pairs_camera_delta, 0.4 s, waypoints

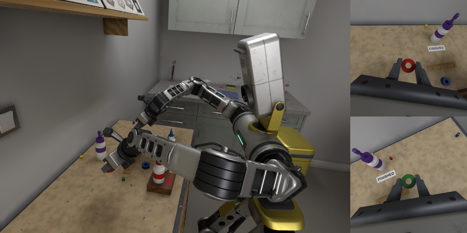R -186 59 991, -60 62 51, 37 -35 86, 35. L -233 176 726, -62 52 59, 49 -33 81, 35. Base. Camera 1481, 6 -91 -40

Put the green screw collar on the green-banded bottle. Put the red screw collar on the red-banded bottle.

R: position x=+119 y=-9 z=-84 rotation rx=-0.1 ry=+0.2 rz=-0.3 grip=-4 | L: position x=+134 y=-54 z=+11 rotation rx=+0.3 ry=+14.4 rz=+7.5 grip=-6
